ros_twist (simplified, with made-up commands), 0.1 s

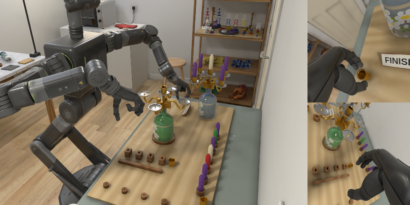R 400 -282 1054, 0 -1 -100, 64 77 -1, 64, tips 15 7 125, 24 86 126, 6 86 126, -10 41 66, -21 39 60. L 440 371 812, 0 0 -100, -77 -64 0, 36, tips 15 -21 125, 23 -71 126, 7 -72 125, -10 -40 66, -22 -39 60. Base. Camera 805 -1046 1571, -32 82 -48, 93 36 -2

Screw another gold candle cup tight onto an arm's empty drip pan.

right_twist: {linear: {x: 0.000, y: 0.000, z: 0.000}, angular: {x: 0.00, y: 0.00, z: 0.00}}
right_gripper: {position: 0.065}
right_thumb: {thumb_x: 0.000, thumb_y: 0.000, thumb_z: 0.000}
right_index: {index_x: 0.000, index_y: 0.000, index_z: 0.000}
right_middle: {middle_x: 0.000, middle_y: 0.000, middle_z: 0.000}
right_ring: {ring_x: 0.000, ring_y: 0.000, ring_z: 0.000}
right_little: {little_x: 0.000, little_y: 0.000, little_z: 0.000}
left_twist: {linear: {x: 0.001, y: 0.000, z: -0.027}, angular: {x: 0.00, y: 0.00, z: 0.00}}
left_gripper: {position: 0.026}
left_thumb: {thumb_x: 0.000, thumb_y: -0.009, thumb_z: -0.001}
left_index: {index_x: 0.000, index_y: 0.016, index_z: 0.000}
left_middle: {middle_x: 0.000, middle_y: 0.010, middle_z: -0.001}
left_ring: {ring_x: 0.000, ring_y: 0.000, ring_z: 0.000}
left_little: {little_x: 0.000, little_y: 0.000, little_z: 0.000}
cmd_vel: {linear: {x: 0.000, y: 0.000}, angular: {z: 0.00}}
